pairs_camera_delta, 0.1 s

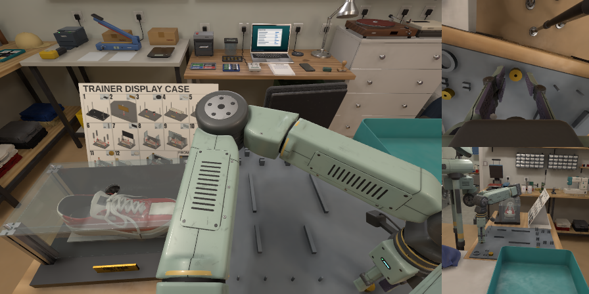R 315 278 433, 0 75 66, -97 15 -17, 40. Base. Head -29 41. Camera 535, 0 -75 -66

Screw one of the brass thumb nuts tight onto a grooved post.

position x=+0 y=+8 z=+7 rotation rx=+0.0 ry=+0.0 rz=-0.4 grip=-3 | base forward=+0 left=+0 turn_left=+0.0
